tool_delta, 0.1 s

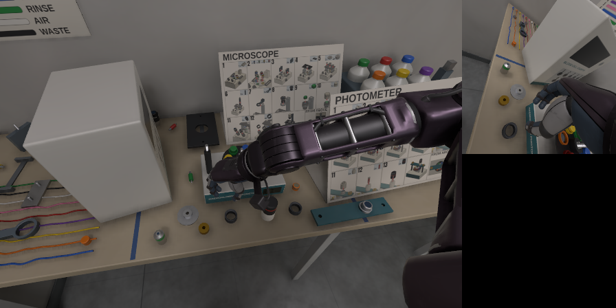R -12 431 266, 1 100 0, -91 0 41, 30, tips 12 18 104, 20 61 105, 5 61 105, -9 34 55, -18 33 50. Base. Head -12 48. Camera 563, 0 74 67, 100 0 0

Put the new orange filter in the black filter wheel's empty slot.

R525529496500500488501t500499500i500499500m500500500r500500499l500500500 B500500500
